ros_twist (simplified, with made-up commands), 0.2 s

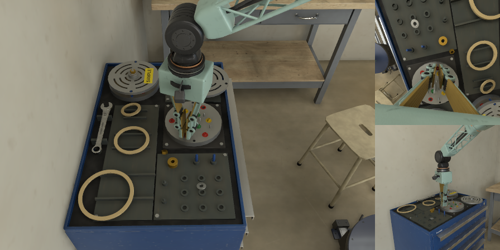R 985 -150 51, 0 0 -100, 93 -36 0, 8. Camera 991 469 763, -1 -67 -74, -100 1 0

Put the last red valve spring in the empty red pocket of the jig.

twist: {linear: {x: -0.001, y: -0.005, z: 0.039}, angular: {x: 0.00, y: 0.00, z: 0.00}}
gripper: {position: 0.000}
